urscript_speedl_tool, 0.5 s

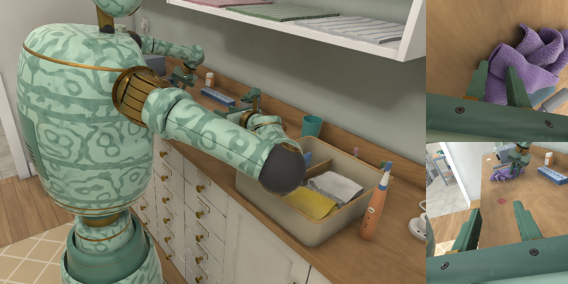R 50 430 960, -52 14 84, 85 -1 53, 46. L -159 574 1467, -45 89 2, -89 -45 4, 26. Base. Camera 600, 2 49 87, 100 -3 0

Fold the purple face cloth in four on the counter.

speedl(in_tool([0.000, 0.000, 0.000, 0.00, 0.00, 0.00]), a=5) # right
rq_move(148) # right
speedl(in_tool([-0.001, 0.003, 0.003, 0.16, -0.01, 0.00]), a=5) # left
rq_move(219) # left
set_base([0.000, 0.000, 0.000])
